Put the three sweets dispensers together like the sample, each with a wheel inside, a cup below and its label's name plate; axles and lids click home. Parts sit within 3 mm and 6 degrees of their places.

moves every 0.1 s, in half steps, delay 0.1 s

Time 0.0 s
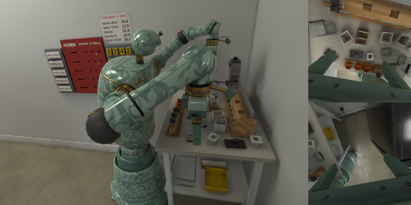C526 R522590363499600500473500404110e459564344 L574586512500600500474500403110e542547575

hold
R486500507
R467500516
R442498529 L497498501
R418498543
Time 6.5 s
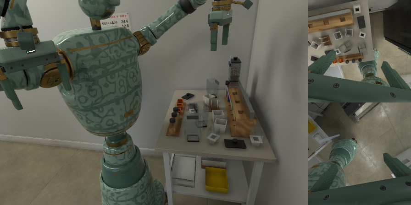C526 R424545351499600501439500421110e363524333 L558541433500600501439500420110e540498501

hold
L496510500498500499460
L494532499
L494570498497502497500
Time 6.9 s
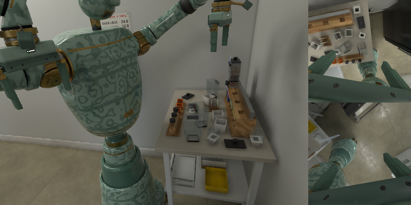C526 R424545351499600501439500421110e363524333 L558545433500600500439500420080e541499502

L494602498496502494500
L494618498494502493500
L493620497494502493500
L493622497492504492500
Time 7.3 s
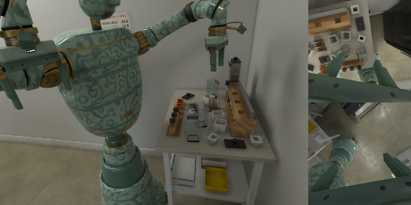C526 R424545351499600501439500421110e363524333 L556569432505600497438501421070e546511505

L493622495492504492500
L494622498492502492500
L494624498492502492500
L495622496492504492500
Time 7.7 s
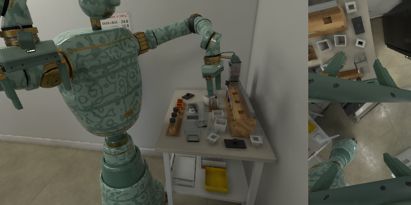C526 R424545351499600501439500421110e363524333 L555596431510599491436500423070e550526506

L495620496492504492500
L496620494494502493500
L499612493496500494500e503556477
L502590494495500496500
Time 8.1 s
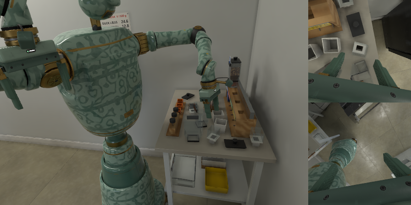C526 R424545351499600501439500421110e363524333 L554622430515598487434500424070e551539503

L504560495
L503530499
L502508501501500498500
hold
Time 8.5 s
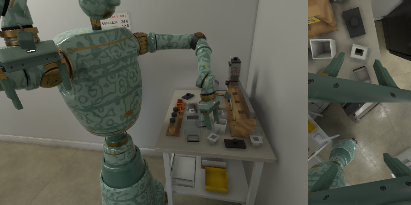C526 R424545351499600501439500421110e363524333 L554631429516598486434500425070e551544501

hold
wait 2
L499512497500502500500
L500526496
L502532496
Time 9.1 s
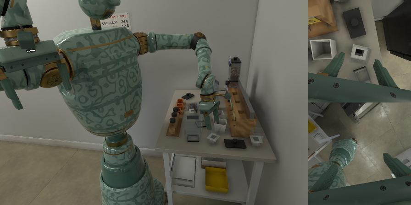C526 R424545351499600501439500421110e363524333 L554633429516598486434500425070e551546500

L504534495
L504530495
L503522497
L501512498
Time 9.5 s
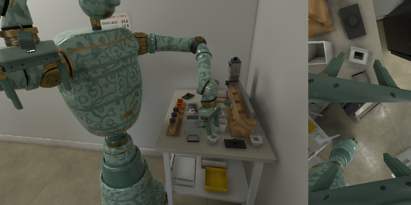C526 R424545351499600501439500421110e363524333 L555639428516598486434500425070e551550497

hold
hold
L499498502
L499498502500500500477
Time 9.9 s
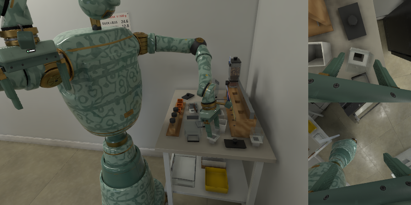C526 R424545351499600501439500421110e363524333 L555641428516598486434500425070e550550497

hold
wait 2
L500496500500500500495
L500478500
L502456501
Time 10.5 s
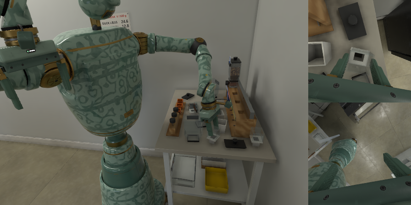C526 R424545351499600501439500421110e363524333 L555640428516598486434500425051e551549498

L508428506500496500500
L516410513500492500500
L537414525500484500500e500446535
L561426535502476501500
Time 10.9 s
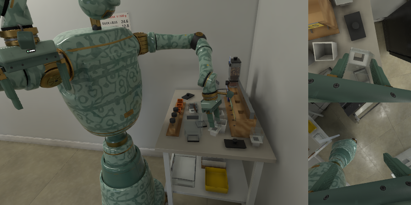C526 R424545351499600501439500421110e363524333 L558624430517598486437500422051e551539504

L575438539501470503500
L580446541499468502500
L582452542500468500500
L584458542501468498500
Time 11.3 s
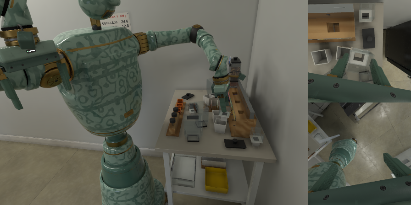C526 R424545351499600501439500421110e363524333 L575611438518598490456499410051e550534511

L591470541501472498500
L587486540500478500500
L564508528498486499500
L537524516499494497500
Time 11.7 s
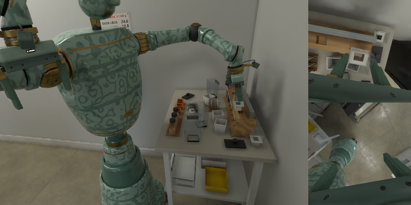C526 R424545351499600501439500421110e363524333 L593606447519598494474499403051e550534511

L515518506501498498500
hold
L498500499
hold
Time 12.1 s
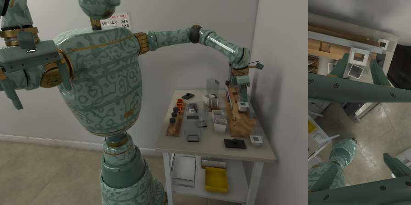C526 R424545351499600501439500421110e363524333 L597609448520598495475500403051e550535511

hold
hold
L498498499
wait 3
L496504500501500498500
L494510499
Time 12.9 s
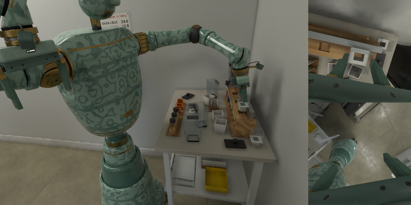C526 R424545351499600501439500421110e363524333 L596610448520598495475500403051e550536511

L496514500
L498514499
L497516501
L499520502
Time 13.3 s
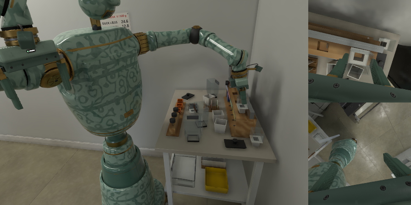C526 R424545351499600501439500421110e363524333 L595613447521598495475500403051e550537510

L500524500
L500526500
L499522502
L500516500e500500496
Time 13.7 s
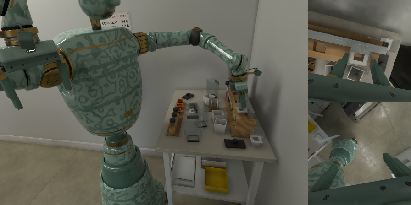C526 R424545351499600501439500421110e363524333 L595618448520598495475500403051e551540509

hold
hold
hold
L499500502500500500519
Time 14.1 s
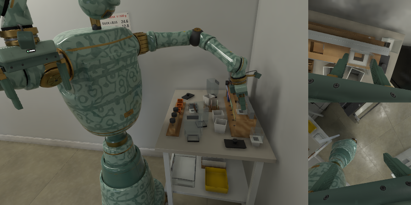C526 R424545351499600501439500421110e363524333 L596620448521598495475500403051e551539508

hold
hold
hold
L498496499
L496478500
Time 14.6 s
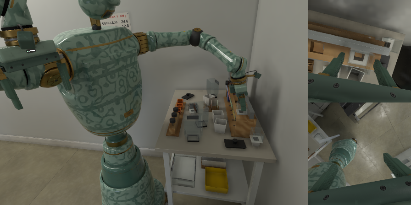C526 R424545351499600501439500421110e363524333 L595620448521598495475500403070e551539509

L489458504500502500500
L476448516500508500500
L465450531497516501500
L453474549497528503500
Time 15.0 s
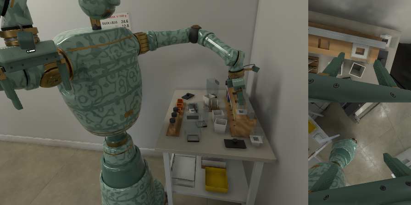C526 R424545351499600501439500421110e363524333 L591610451520598493469499405070e549535517

L441498566497538503500
L438512569495546502500
L439518567495550502500
L442522564494552499500
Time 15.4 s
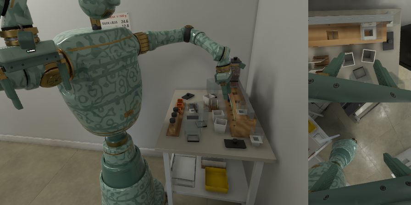C526 R424545351499600501439500421110e363524333 L578611465515597484441496420070e541538537

L445522561492552499500
L445522561493552497500
L445522561493552497500
L445522561491552496500
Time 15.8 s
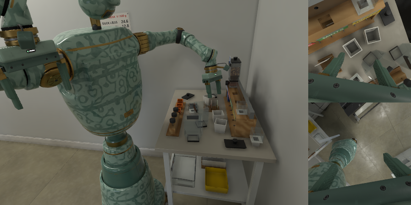C526 R424545351499600501439500421110e363524333 L566616478509596473414493449070e528540553

L445522561490552493500
L444524565489550491500e424508555
Re503504497 L442528564489548491500e422512549
L442534560489542491500
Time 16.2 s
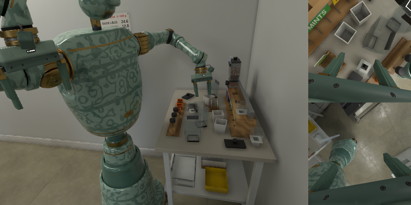C526 R424545351499600501439500421110e364525333 L554621492502593463401496485070e512542565

L444540554491536492500
L458544537495524496500
L477540514496512498500
L490524502
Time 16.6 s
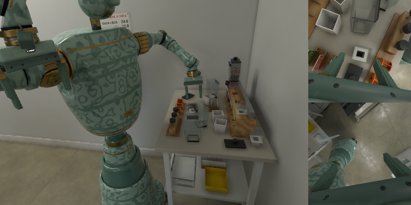C526 R424545351499600501439500421110e364525333 L545630499499590457400500503070e505542569

L497508501500502500500
hold
hold
L497510492e515496496
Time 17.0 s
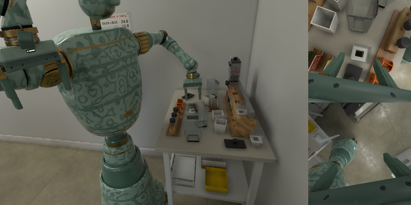C526 R424545351499600501439500421110e364525333 L544631500498590457400500504070e505542569

L494522484e529492488
L494530482e541492481
L498530484e541494481
L499528487e536498481
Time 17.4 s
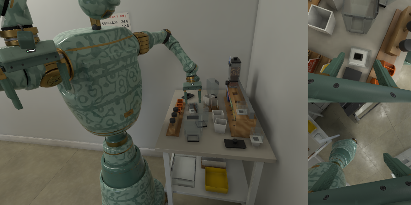C526 R424545351499600501439500421110e364525333 L543637496498590457400500504070e513541565

L500522489
L498510495
L498502499
hold
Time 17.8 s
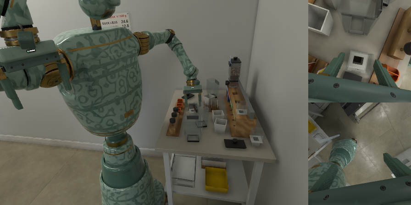C526 R424545351499600501439500421110e364525333 L543640495498590457400500504070e516541563

hold
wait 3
L502500501
hold
hold
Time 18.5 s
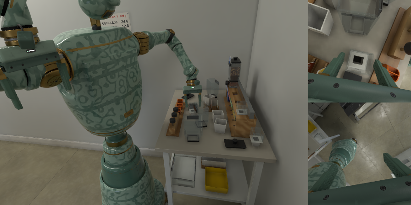C526 R424545351499600501439500421110e364525333 L543640495498590457400500504070e516541563

L500498500
hold
L500500500500500500477
L500500500
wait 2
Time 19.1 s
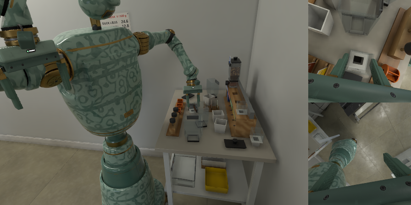C526 R424545351499600501439500421110e364525333 L543640495498590457400500504051e516541563

L499486502
L499462502500500500495
L508434501502496501500
L525416502504486502500
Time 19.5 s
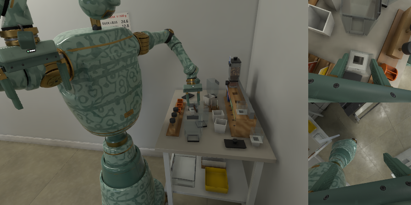C526 R424545351499600501439500421110e364525333 L544635495498591458400500504051e512539565

L550418506506472502500
L573436507507458503500
L587452509507448503500
L589464510506446501500
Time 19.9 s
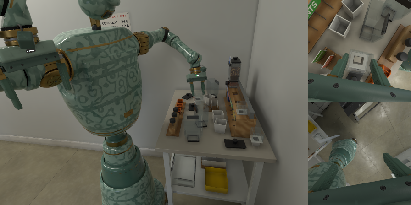C526 R424545351499600501439500421110e364525333 L556619497506593463402498479051e511538566

L587468511506444501500
L585470510504440500500
L587472511503440497500
L587472511501440494500
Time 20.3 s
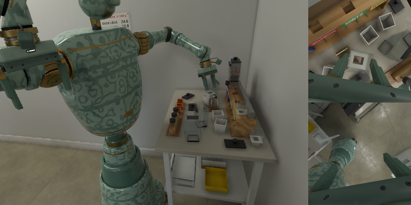C526 R424545351499600501439500421110e364525333 L575612499520594473420499440051e517538562

L586472513499442493500
L589472512496442494500
L593476511496446494500
L597484511495452491500
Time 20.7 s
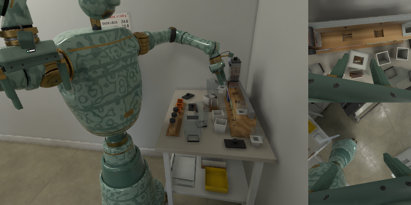C526 R424545351499600501439500421110e364525333 L594607501533593483453501412051e525539556

L583502509495462491500
L556522507498476495500
L528524505500490496500
L510514502
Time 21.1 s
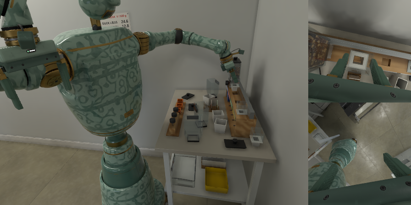C526 R424545351499600501439500421110e364525333 L610608503540591490476500403051e531541550

hold
hold
hold
hold
L497506501
